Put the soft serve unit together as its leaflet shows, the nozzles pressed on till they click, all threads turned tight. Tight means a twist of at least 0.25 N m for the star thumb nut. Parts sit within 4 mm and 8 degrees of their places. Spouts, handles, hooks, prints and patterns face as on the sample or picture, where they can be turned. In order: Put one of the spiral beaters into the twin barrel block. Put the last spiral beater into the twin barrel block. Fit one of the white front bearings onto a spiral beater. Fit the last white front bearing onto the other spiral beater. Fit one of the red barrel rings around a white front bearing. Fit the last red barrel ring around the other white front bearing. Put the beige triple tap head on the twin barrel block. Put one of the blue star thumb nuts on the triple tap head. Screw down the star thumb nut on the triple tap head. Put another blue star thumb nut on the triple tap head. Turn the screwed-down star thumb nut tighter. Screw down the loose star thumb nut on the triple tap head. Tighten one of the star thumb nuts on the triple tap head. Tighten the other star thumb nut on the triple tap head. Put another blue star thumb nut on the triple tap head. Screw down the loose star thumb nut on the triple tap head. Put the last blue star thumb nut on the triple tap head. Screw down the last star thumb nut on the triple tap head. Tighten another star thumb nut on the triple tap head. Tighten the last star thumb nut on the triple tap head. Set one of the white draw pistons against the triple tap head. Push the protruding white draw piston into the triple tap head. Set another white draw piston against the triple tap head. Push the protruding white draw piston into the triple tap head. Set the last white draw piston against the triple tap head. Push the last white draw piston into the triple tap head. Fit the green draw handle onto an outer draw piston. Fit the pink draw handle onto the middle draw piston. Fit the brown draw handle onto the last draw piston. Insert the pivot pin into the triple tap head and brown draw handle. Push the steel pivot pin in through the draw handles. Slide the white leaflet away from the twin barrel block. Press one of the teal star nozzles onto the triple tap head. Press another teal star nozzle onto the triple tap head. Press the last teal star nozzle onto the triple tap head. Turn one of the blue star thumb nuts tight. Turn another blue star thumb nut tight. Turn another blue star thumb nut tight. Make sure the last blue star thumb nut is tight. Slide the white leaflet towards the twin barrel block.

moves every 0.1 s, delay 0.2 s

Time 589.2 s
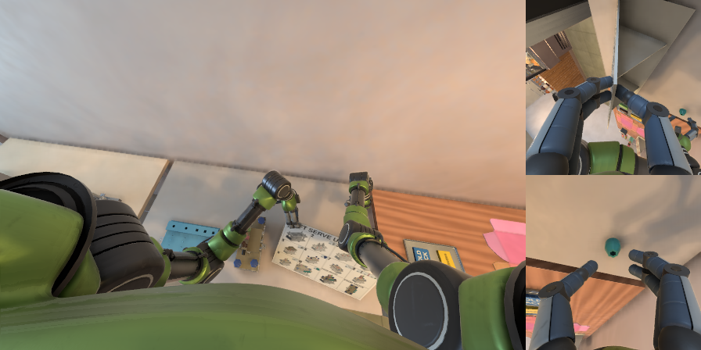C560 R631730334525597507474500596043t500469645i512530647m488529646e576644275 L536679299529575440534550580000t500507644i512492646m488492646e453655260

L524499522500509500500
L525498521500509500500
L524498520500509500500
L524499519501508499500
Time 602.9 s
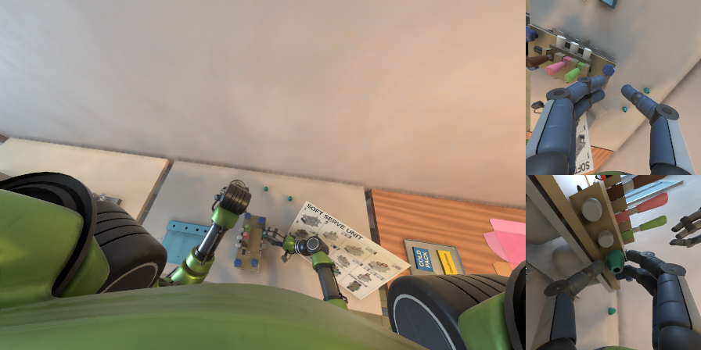C559 R505713295409507540503403525030t500478644i512526647m488523646e557649202 L478675319500600500483500599022t500520646i512481646m488481647e434652237

Rt500497501
hold
Rt500498501
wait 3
R507500498t500500501
R514500497t500496500i500504500m500504500
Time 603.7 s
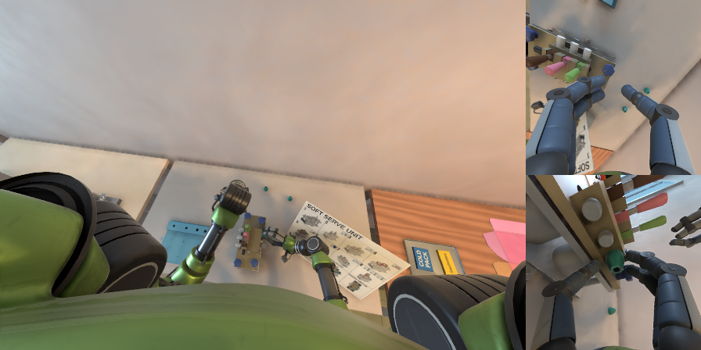C559 R505713295409507540503403525035t500473646i512525646m488525646e557649202 L478675319500600500483500599022t500520646i512481646m488481647e434652237

R522499497499502496500
R524496500498503491500
R520492510496506485500
R512486524494508480500
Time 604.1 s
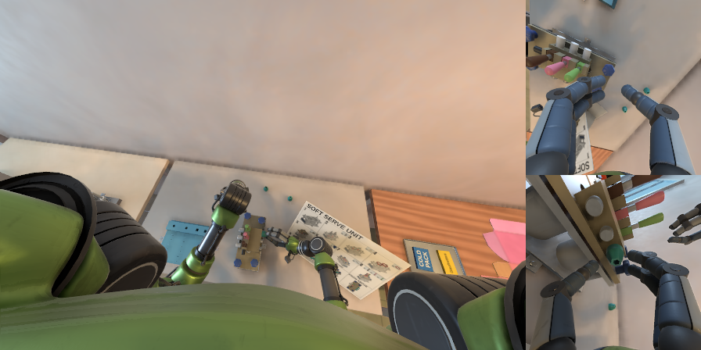C559 R509713294409509541502403526041t500470646i512528646m488528646e554648202 L478675319500600500483500599022t500520646i512481646m488481647e434652237

R499479542492509476500
R489474557490509474500
R481473570489507473500
R479476575487504473500
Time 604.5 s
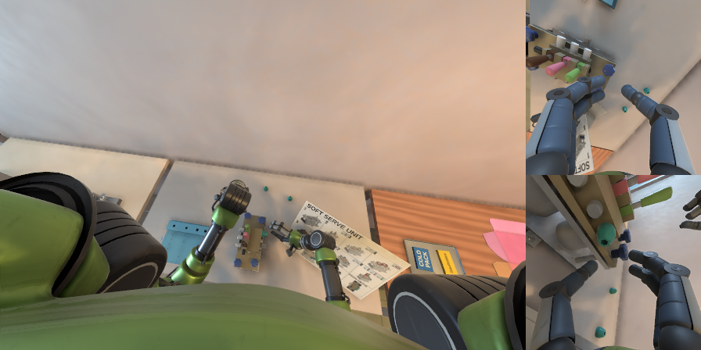C559 R513709303417532546483407534043t500469646i512529646m488529646e555648200 L478675319500600500483500599022t500520646i512481646m488481647e435652237

R483483574486499474500
R491490567485493475500
R505501556485486475500
R520510544485480475500
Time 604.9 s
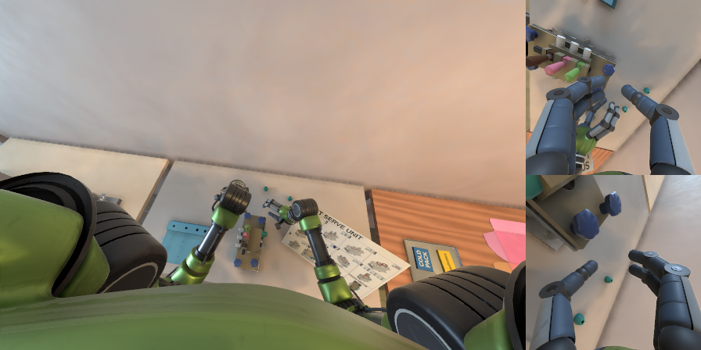C559 R508703325432560541459422547043t500469646i512529646m488529646e560654223 L478675319500600500483500599022t500520646i512481646m488481647e434652236

R536520532487475475500
R548528523489471475500
R557533518493468474500
R559535516496467473500
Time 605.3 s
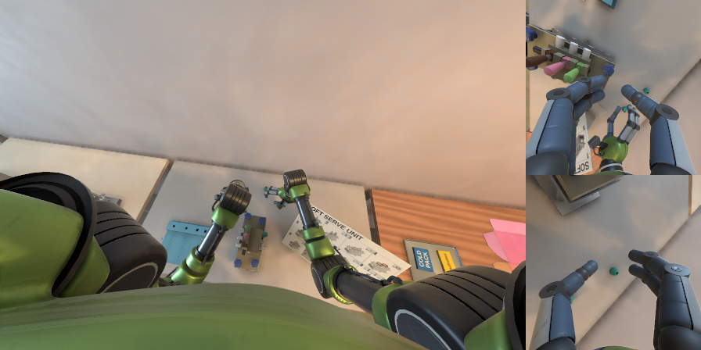C560 R515708339445582516430444545043t500469646i512529646m488529646e553654251 L478675319500600500483500599022t500520646i512481646m488481647e435652236

R556534520500467472500
R549532523503468471500
R536529525506469472500
R523526523508472475500
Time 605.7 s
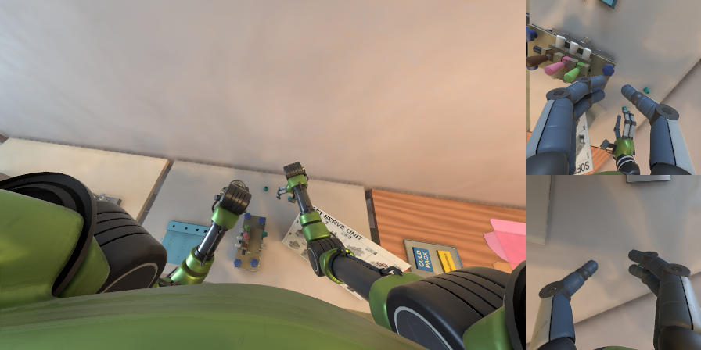C560 R533719345469595496406470517043t500469646i512529646m488529646e551650265 L478675319500600500483500599022t500520646i512481646m488481647e434652236

R512522516508478481500
R505517509506485488500
R502512503504491493500
hold
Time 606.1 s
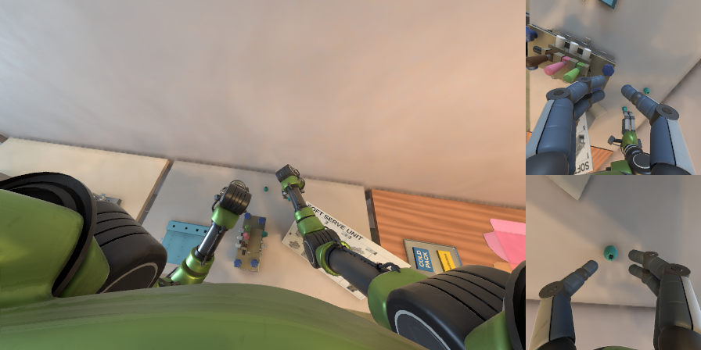C560 R542727352496600497401495488043t500469646i512529646m488529646e548648270 L478675319500600500483500599022t500520646i512481646m488481647e434652236

hold
R500501499
hold
hold
